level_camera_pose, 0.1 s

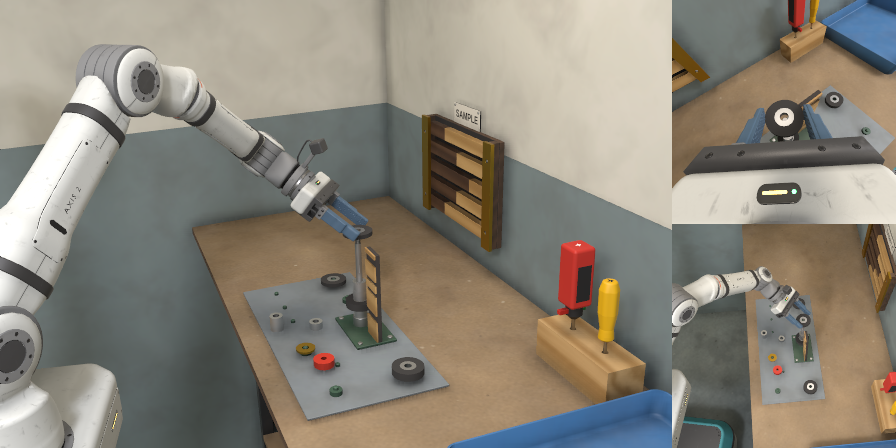R 12 486 1265, 76 61 -22, -27 0 -96, 55. Base. Camera 1520, -2 35 94, 100 5 0
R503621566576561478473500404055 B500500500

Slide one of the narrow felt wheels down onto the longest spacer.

R503622566576561478473500404045
